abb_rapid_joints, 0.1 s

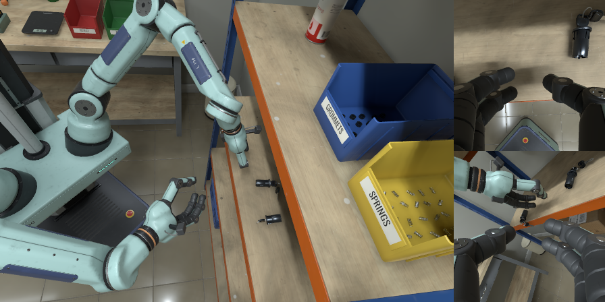R joints -17 42 -1 96 56 67 1, 589 182 131, -4 97 -24, 56 -18 -81, 39, tips 0 -31 176, 15 30 178, -15 30 178. L joints 41 22 46 101 -82 73 142, 613 432 63, 26 28 -92, 70 -71 -2, 38, tips 0 31 177, 15 -30 178, -15 -29 178. Torso joints 447. Camera 780 -73 810, -24 52 -82, 80 59 14
T_ROB_R: MoveAbsJ [-17.5,41.6,-1.3,95.9,56.0,67.4,0.7], vmax, fine, tool0;
T_ROB_R: g_MoveTo 38.6;
T_ROB_R: Set_thumb [0.0,-31.2,176.2];
T_ROB_R: Set_index [15.2,29.9,177.5];
T_ROB_R: Set_middle [-15.2,29.9,177.7];
T_ROB_L: MoveAbsJ [41.2,21.7,45.8,100.7,-81.8,73.3,141.8], vmax, fine, tool0;
T_ROB_L: g_MoveTo 37.7;
T_ROB_L: Set_thumb [0.0,30.8,176.7];
T_ROB_L: Set_index [15.2,-29.6,178.3];
T_ROB_L: Set_middle [-15.2,-29.2,177.8];
Set_torso [446.8];

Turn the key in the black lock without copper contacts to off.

T_ROB_R: MoveAbsJ [-15.1,42.2,-1.4,92.5,52.7,69.4,-2.8], vmax, fine, tool0;
T_ROB_R: g_MoveTo 39.0;
T_ROB_R: Set_thumb [0.0,-31.6,176.1];
T_ROB_R: Set_middle [-15.2,30.0,177.6];
T_ROB_L: MoveAbsJ [34.5,28.2,44.4,93.0,-85.5,77.9,139.1], vmax, fine, tool0;
T_ROB_L: g_MoveTo 38.0;
T_ROB_L: Set_thumb [0.0,30.7,176.9];
T_ROB_L: Set_index [15.2,-28.9,178.3];
T_ROB_L: Set_middle [-15.2,-29.3,177.7];
